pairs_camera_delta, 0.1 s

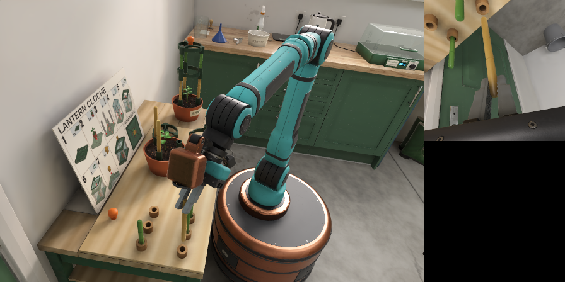R -63 146 600, -45 89 1, 80 41 -44, 10. Camera 675, 10 -81 -58

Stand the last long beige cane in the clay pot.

position x=+2 y=-69 z=-8 rotation rx=-0.2 ry=+3.4 rz=+3.0 grip=-10
